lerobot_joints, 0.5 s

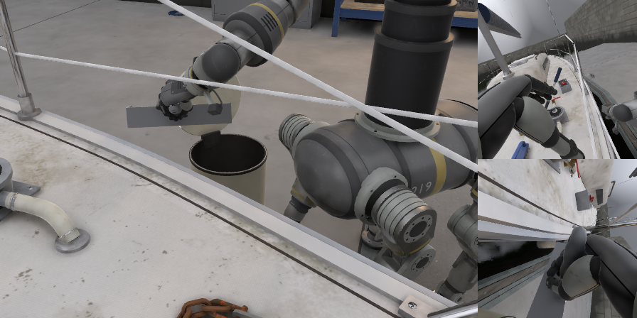R joints 24 -1 -27 62 -46 -75 56, 524 -173 75, -18 -49 -85, 90 -43 5, 3, tips 13 31 103, 18 41 104, 3 53 104, -11 54 101, -23 46 92. L joints 21 37 17 115 93 -88 -14, 485 244 482, -6 -54 -84, -71 61 -35, 81, tips 13 10 103, 18 -89 104, 3 -89 105, -11 -90 102, -24 -88 86. Torso joints 239. Camera 796 717 527, -37 -77 -52, -90 43 0
{"right_j1.pos": 23.6, "right_j2.pos": -0.8, "right_j3.pos": -27.4, "right_j4.pos": 62.2, "right_j5.pos": -46.4, "right_j6.pos": -74.6, "right_j7.pos": 56.0, "right_grip.pos": 4, "right_thumb_x.pos": 13.0, "right_thumb_y.pos": 31.1, "right_thumb_z.pos": 102.5, "right_index_x.pos": 17.8, "right_index_y.pos": 41.2, "right_index_z.pos": 103.6, "right_middle_x.pos": 3.1, "right_middle_y.pos": 52.6, "right_middle_z.pos": 103.9, "right_ring_x.pos": -10.5, "right_ring_y.pos": 53.8, "right_ring_z.pos": 101.1, "right_little_x.pos": -22.7, "right_little_y.pos": 46.5, "right_little_z.pos": 92.0, "left_j1.pos": 21.5, "left_j2.pos": 36.5, "left_j3.pos": 17.0, "left_j4.pos": 115.5, "left_j5.pos": 92.8, "left_j6.pos": -88.0, "left_j7.pos": -14.1, "left_grip.pos": 100, "left_thumb_x.pos": 12.6, "left_thumb_y.pos": 10.3, "left_thumb_z.pos": 103.3, "left_index_x.pos": 17.7, "left_index_y.pos": -89.0, "left_index_z.pos": 104.3, "left_middle_x.pos": 3.4, "left_middle_y.pos": -89.5, "left_middle_z.pos": 105.3, "left_ring_x.pos": -10.5, "left_ring_y.pos": -90.1, "left_ring_z.pos": 102.1, "left_little_x.pos": -23.6, "left_little_y.pos": -87.9, "left_little_z.pos": 85.7, "t1.pos": 239.3}

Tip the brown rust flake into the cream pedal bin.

{"right_j1.pos": 22.7, "right_j2.pos": 0.0, "right_j3.pos": -26.8, "right_j4.pos": 64.7, "right_j5.pos": -45.4, "right_j6.pos": -74.7, "right_j7.pos": 54.5, "right_grip.pos": 0, "right_thumb_x.pos": 11.0, "right_thumb_y.pos": 51.6, "right_thumb_z.pos": 93.6, "right_index_x.pos": 17.2, "right_index_y.pos": 38.0, "right_index_z.pos": 102.0, "right_middle_x.pos": 3.8, "right_middle_y.pos": 41.6, "right_middle_z.pos": 98.3, "right_ring_x.pos": -9.9, "right_ring_y.pos": 47.0, "right_ring_z.pos": 98.5, "right_little_x.pos": -22.7, "right_little_y.pos": 46.4, "right_little_z.pos": 92.1, "left_j1.pos": 21.4, "left_j2.pos": 36.5, "left_j3.pos": 17.0, "left_j4.pos": 115.6, "left_j5.pos": 92.8, "left_j6.pos": -88.0, "left_j7.pos": -14.0, "left_grip.pos": 100, "left_thumb_x.pos": 12.6, "left_thumb_y.pos": 10.3, "left_thumb_z.pos": 103.3, "left_index_x.pos": 17.8, "left_index_y.pos": -89.0, "left_index_z.pos": 104.3, "left_middle_x.pos": 3.4, "left_middle_y.pos": -89.5, "left_middle_z.pos": 105.3, "left_ring_x.pos": -10.6, "left_ring_y.pos": -90.1, "left_ring_z.pos": 102.1, "left_little_x.pos": -23.6, "left_little_y.pos": -87.9, "left_little_z.pos": 85.7, "t1.pos": 239.3}
